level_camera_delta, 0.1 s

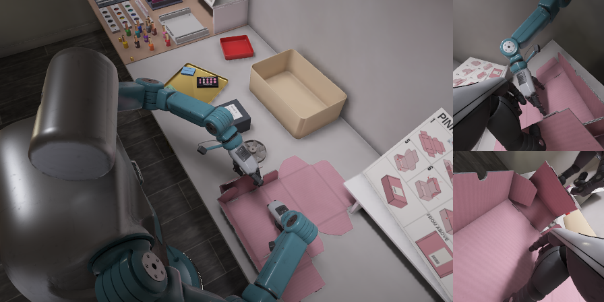R 178 1015 437, 12 99 6, -36 -2 93, 68, tips 16 -12 122, 16 99 125, 6 43 74. L 79 900 527, 16 99 -5, -71 15 69, 28, tips 17 -17 106, 16 -77 108, 6 -44 74. Base. Camera 1030, 1 81 58, 100 -1 0

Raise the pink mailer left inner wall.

R498518496497500501485t503504501i501490502m500501500 L518503472501500503499t499500500i500500500m500500500 B500500500
